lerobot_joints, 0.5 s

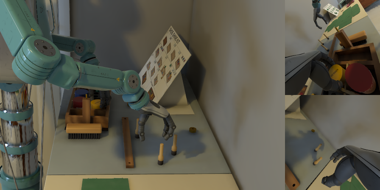R joints 42 56 -69 92 38 -38 39, 486 -311 133, 0 0 -100, 98 20 0, 59, tips 15 9 124, 24 83 125, 7 84 125. L joints -7 16 -30 107 22 -56 -20, 305 74 65, 0 -1 -100, -65 76 0, 52, tips 15 -12 124, 24 -79 125, 6 -79 125. Torso joints 456. Base. Camera 325 -1461 800, 9 91 -41, 100 -8 5
{"right_j1.pos": 41.9, "right_j2.pos": 56.1, "right_j3.pos": -68.6, "right_j4.pos": 92.0, "right_j5.pos": 38.1, "right_j6.pos": -37.8, "right_j7.pos": 39.0, "right_grip.pos": 62, "right_thumb_x.pos": 14.9, "right_thumb_y.pos": 9.5, "right_thumb_z.pos": 124.5, "right_index_x.pos": 24.3, "right_index_y.pos": 83.4, "right_index_z.pos": 125.2, "right_middle_x.pos": 6.7, "right_middle_y.pos": 84.0, "right_middle_z.pos": 125.3, "left_j1.pos": -6.8, "left_j2.pos": 16.5, "left_j3.pos": -30.1, "left_j4.pos": 107.3, "left_j5.pos": 21.9, "left_j6.pos": -55.8, "left_j7.pos": -20.2, "left_grip.pos": 54, "left_thumb_x.pos": 14.9, "left_thumb_y.pos": -12.1, "left_thumb_z.pos": 124.4, "left_index_x.pos": 24.0, "left_index_y.pos": -79.1, "left_index_z.pos": 125.2, "left_middle_x.pos": 5.8, "left_middle_y.pos": -79.1, "left_middle_z.pos": 125.4, "t1.pos": 456.4, "forward.pos": 0.0, "left.pos": 0.0, "turn_left.pos": 0.0}

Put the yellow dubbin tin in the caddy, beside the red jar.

{"right_j1.pos": 41.9, "right_j2.pos": 56.1, "right_j3.pos": -68.6, "right_j4.pos": 92.0, "right_j5.pos": 38.2, "right_j6.pos": -37.8, "right_j7.pos": 39.0, "right_grip.pos": 61, "right_thumb_x.pos": 15.1, "right_thumb_y.pos": 9.3, "right_thumb_z.pos": 124.5, "right_index_x.pos": 24.2, "right_index_y.pos": 82.8, "right_index_z.pos": 125.2, "right_middle_x.pos": 6.7, "right_middle_y.pos": 83.7, "right_middle_z.pos": 125.4, "left_j1.pos": -6.6, "left_j2.pos": 16.6, "left_j3.pos": -30.1, "left_j4.pos": 109.7, "left_j5.pos": 21.7, "left_j6.pos": -58.3, "left_j7.pos": -19.4, "left_grip.pos": 59, "left_thumb_x.pos": 15.0, "left_thumb_y.pos": -11.3, "left_thumb_z.pos": 124.4, "left_index_x.pos": 24.1, "left_index_y.pos": -81.7, "left_index_z.pos": 125.3, "left_middle_x.pos": 5.8, "left_middle_y.pos": -81.8, "left_middle_z.pos": 125.4, "t1.pos": 456.4, "forward.pos": 0.0, "left.pos": 0.3, "turn_left.pos": 0.0}
